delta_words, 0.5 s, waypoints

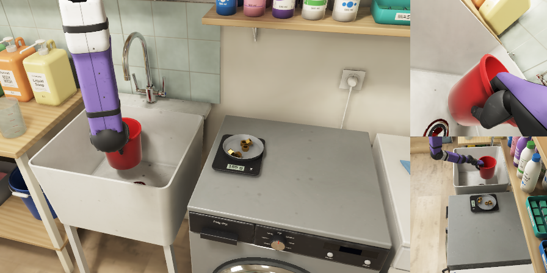R -379 877 1140, 9 98 16, -48 -10 87, 0, tips 15 41 121, 21 55 121, 4 51 123, -12 49 120, -27 51 106. Camera 1651, -1 58 82, 100 2 0

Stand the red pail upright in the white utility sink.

R left 1 down 82 away 1 tipaway 1 open 1t497529482i500492498m502478485r500498499l500500500
